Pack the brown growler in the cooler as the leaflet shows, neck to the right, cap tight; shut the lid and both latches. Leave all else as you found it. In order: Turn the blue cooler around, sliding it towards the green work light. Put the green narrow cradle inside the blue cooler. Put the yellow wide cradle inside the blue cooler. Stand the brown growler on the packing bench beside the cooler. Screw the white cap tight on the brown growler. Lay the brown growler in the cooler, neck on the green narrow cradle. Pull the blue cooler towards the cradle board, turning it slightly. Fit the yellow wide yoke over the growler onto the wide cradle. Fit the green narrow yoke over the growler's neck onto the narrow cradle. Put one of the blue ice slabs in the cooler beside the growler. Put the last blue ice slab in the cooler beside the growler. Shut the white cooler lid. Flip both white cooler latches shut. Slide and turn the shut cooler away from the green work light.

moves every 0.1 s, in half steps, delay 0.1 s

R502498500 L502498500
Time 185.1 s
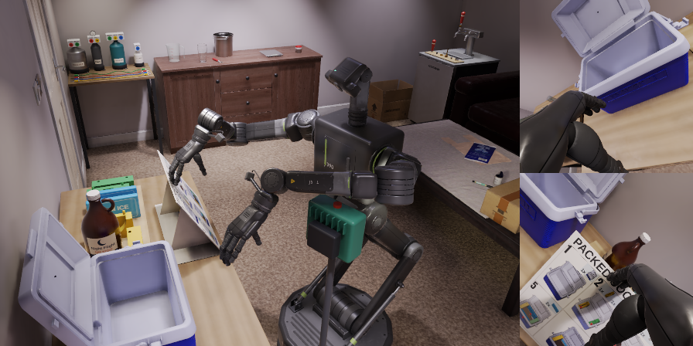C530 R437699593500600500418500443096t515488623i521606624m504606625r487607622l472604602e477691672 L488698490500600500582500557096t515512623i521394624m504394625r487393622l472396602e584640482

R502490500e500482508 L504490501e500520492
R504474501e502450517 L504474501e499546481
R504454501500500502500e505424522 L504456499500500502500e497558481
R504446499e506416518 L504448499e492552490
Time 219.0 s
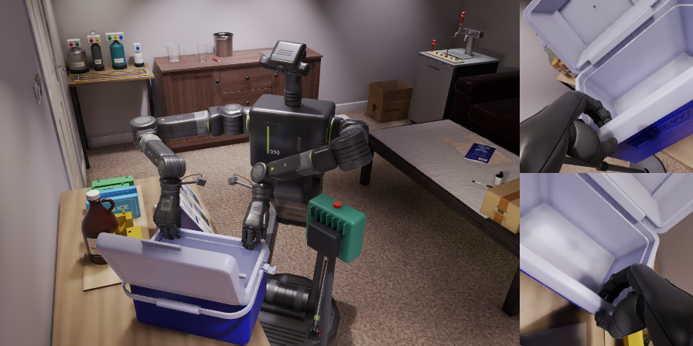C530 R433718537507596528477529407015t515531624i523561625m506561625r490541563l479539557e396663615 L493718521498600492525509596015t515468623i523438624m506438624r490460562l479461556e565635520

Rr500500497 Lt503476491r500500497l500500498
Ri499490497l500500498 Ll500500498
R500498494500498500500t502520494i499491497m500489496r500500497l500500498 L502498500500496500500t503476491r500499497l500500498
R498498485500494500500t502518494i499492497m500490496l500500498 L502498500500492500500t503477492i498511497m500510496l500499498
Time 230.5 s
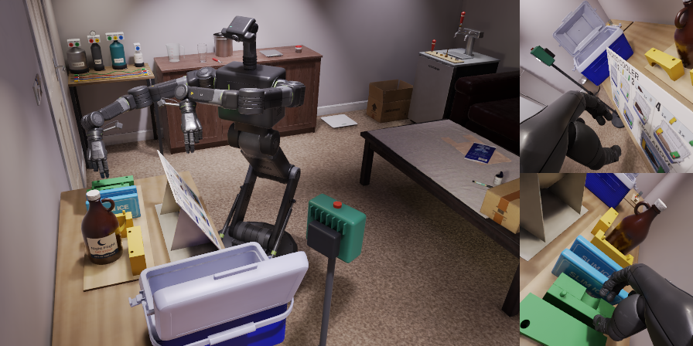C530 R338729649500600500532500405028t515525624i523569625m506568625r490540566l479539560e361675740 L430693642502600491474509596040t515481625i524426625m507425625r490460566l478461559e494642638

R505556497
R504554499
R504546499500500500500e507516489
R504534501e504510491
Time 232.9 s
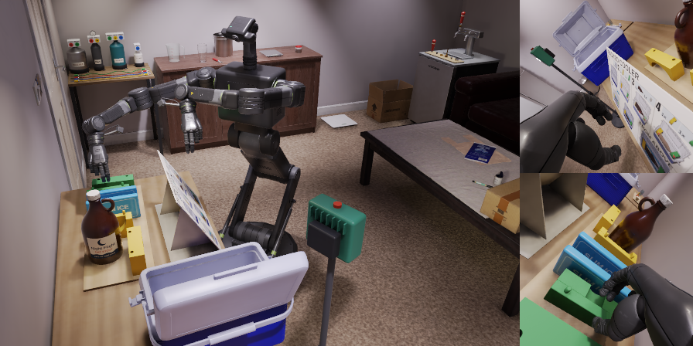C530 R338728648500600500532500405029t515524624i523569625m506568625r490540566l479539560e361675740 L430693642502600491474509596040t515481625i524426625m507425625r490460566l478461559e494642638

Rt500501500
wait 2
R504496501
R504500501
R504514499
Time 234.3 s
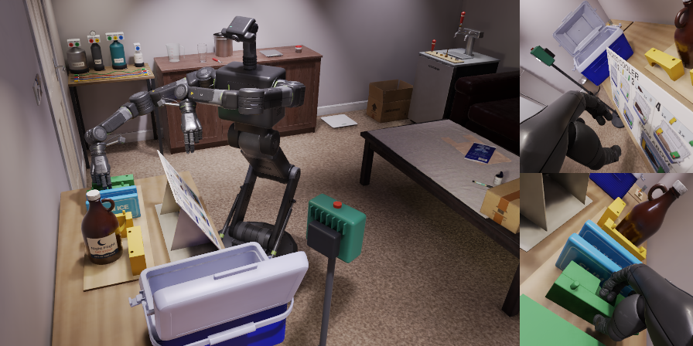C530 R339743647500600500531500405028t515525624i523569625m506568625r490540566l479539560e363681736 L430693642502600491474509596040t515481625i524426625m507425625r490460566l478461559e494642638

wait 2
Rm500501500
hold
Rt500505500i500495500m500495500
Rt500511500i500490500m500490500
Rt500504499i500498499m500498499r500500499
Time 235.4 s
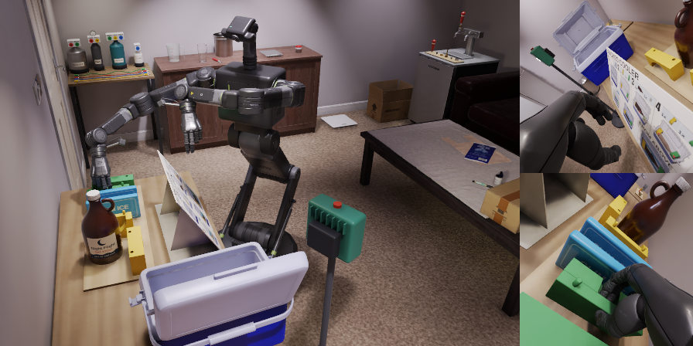C530 R339743647500600500531500405015t516533623i523563625m507563624r490540564l479539557e363681736 L430693642502600491474509596040t515481625i524426625m507425625r490460566l478461559e494642638

Rr500500497
R504492501m500492497r500500497l500500498 L518498492500502500500e514490493
R504484501r500500497l500500498 L546498474500504500500e541466483
R504472501 L576498451502508500500e579438474
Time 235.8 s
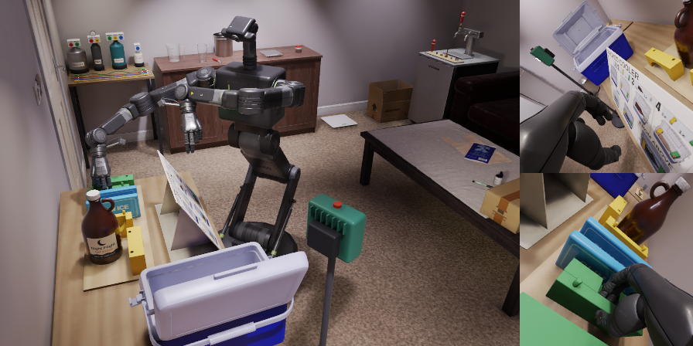C530 R339742647500600500531500405015t515533624i523563625m506563625r490540560l479540554e363681737 L433693640502600491476509597040t515481625i524426625m507425625r490460566l478461559e497639636

R504462501r500501497l500501498 L603498435504510501500e611430470
R504444501 L614496430504512501500e628430476
R503428503 L619498429504512501500e635456478
R501414502r499501499l500501499 L617500434502512500500e637486481
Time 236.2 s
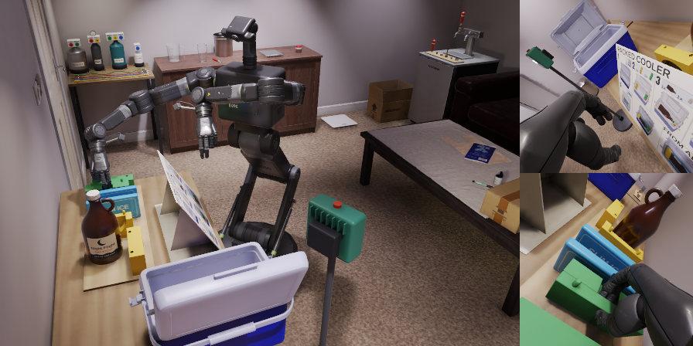C530 R339734647500600500531500405015t515533624i523563625m506563625r491541557l479541552e361677738 L452693628501600493482507598040t515481625i524426625m507425625r490460566l478461559e523626631

R500414502 L614510440502510499500e634508484
R502418500500498500500 L612520448502510499500
R504424499502492500500r500501499 L610528455502510499500
R508440500504482501500 L609540467502510500500
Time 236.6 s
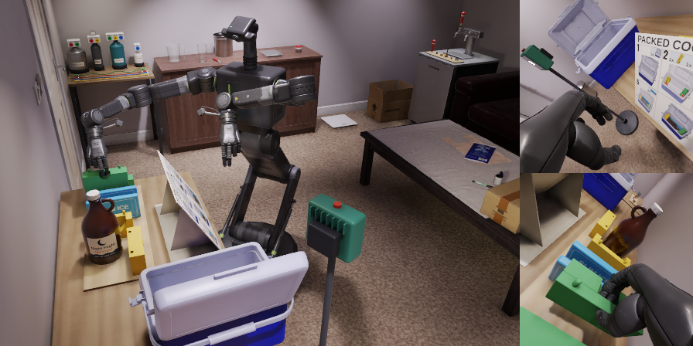C530 R339718647500600500532500405015t515533624i523563625m506563625r490542557l478542552e360670739 L475696616501600495490505599040t515481625i524426625m507425625r490460566l478461559e550630629

R515456500507470504500 L609552478502508500500
R523468500509462504500 L606562487502508500500
R525468498509458504500 L604572497500506500500
R527466499509458506500 L599580506500506500500
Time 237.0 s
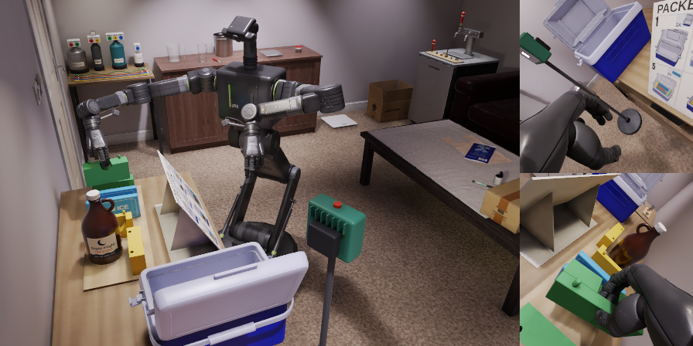C530 R342710647497600505552506415015t515533624i523563625m506563625r490542556l478542551e362667731 L496707612500600497496503600040t515481625i524426625m507425625r490460566l478461559e574641633

R527464499507458506500 L598588512502506500500
R529462499507458506500 L597592516502506499500
R529462499506458508500 L597592518502506500500
R529462499508458510500e515468465 L597592518500506500500e589566580
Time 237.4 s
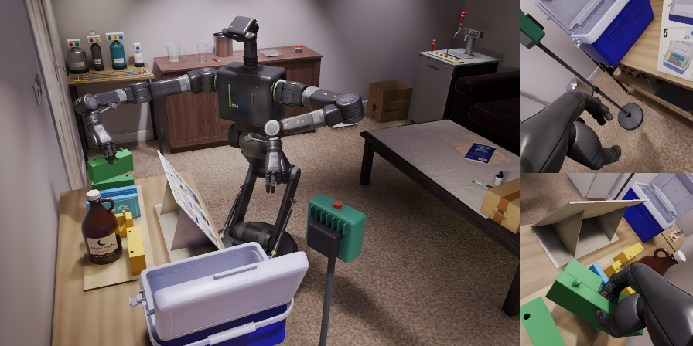C530 R347702646491599508574512434015t515533624i523563625m506563625r490542556l478542551e364662723 L516726615500600498501502600040t515481625i524426625m507425625r490460566l478461559e594654645

R531462501506458508500 L598592518500506500500e579556588
R531460501506458508500 L601594517500506498500
R529462501504458509500 L597592516500506500500
R527466500504460509500 L595592517502506500500
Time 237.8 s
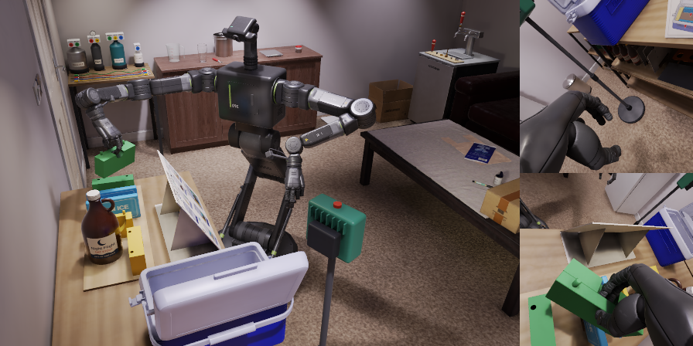C530 R353695646482598508589520459015t515533624i523563625m506563625r490542556l478542551e367656717 L536745618501600498505502600040t515481625i524426625m507425625r490460566l478461559e607661661

R527466500504460509500 L597592518502506500500
R526466502504458509500 L597592518500506500500
R524468502501458511500 L595592517500506500500
R518474502502462509500 L587584515502506500500
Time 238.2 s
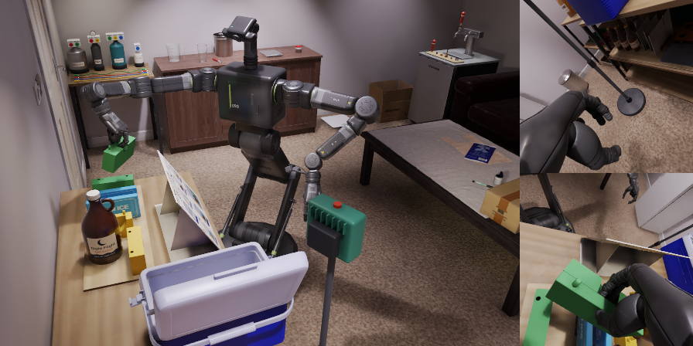C530 R358688646473596503596527488015t515533624i523563625m506563625r490542556l478542551e369653713 L556765621500600499510501600040t515481625i524426625m507425625r490460566l478461559e611662667

R512482503500468506500 L573570514
R506490501501478504500 L549546510500502500500
R501496502 L521520505
hold
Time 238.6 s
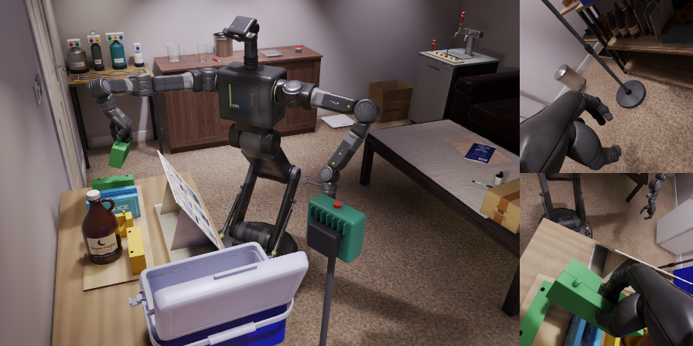C530 R360685646469595498595531507015t515533624i523563625m506563625r490542556l478542551e371651712 L569778624500600500512500599040t515481625i524426625m507425625r490460566l478461559e610663665

R499500504500500500500
hold
hold
R498498501
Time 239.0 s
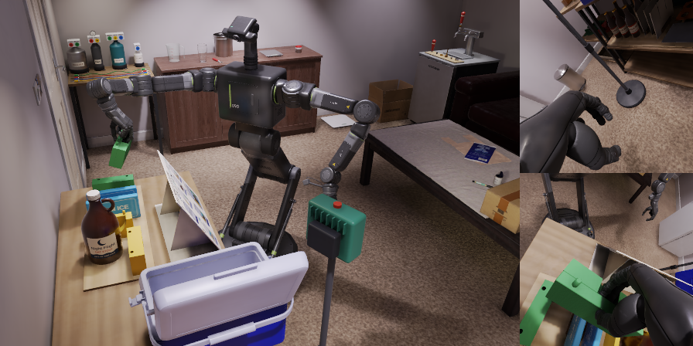C530 R360685646468595498595532507015t515533624i523563625m506563625r490542556l478542551e370651712 L569778624500600500512500599040t515481625i524426625m507425625r490460566l478461559e609663665

hold
L498498500
L494496499
hold
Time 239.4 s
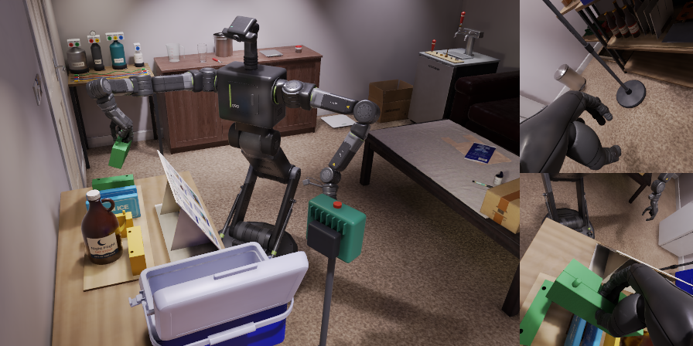C530 R360685646469595498595532507015t515533624i523563625m506563625r490542556l478542551e371651712 L569778624500600500512500599040t515481625i524426625m507425625r490460566l478461559e609663664

hold
hold
B501501500
B505505502
B513512506
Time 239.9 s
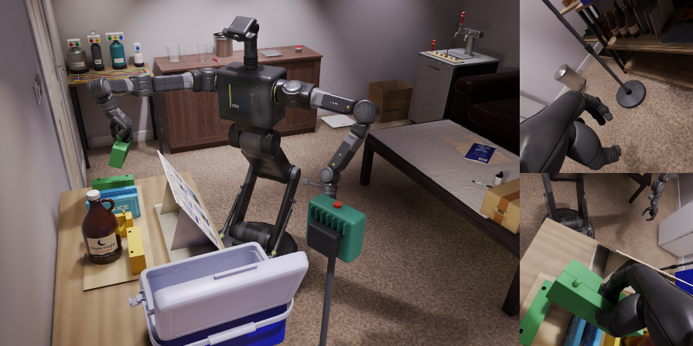C530 R360685646469595498595532507015t515533624i523563625m506563625r490542556l478542551e371651710 L569778623500600500512500599040t515481625i524426625m507425625r490460566l478461559e610663664

B523520511
B532528514
B539535517
B544541520
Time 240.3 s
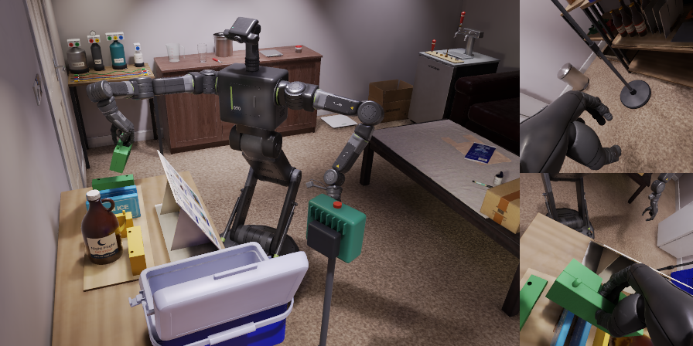C530 R366685629469595496594531510015t515533624i523563625m506563625r490542556l478542551e376651690 L575777613500600500509500600040t515481625i524426625m507425625r490460566l478461559e616663653

B548544522
B549545522
B550546522
B549545522
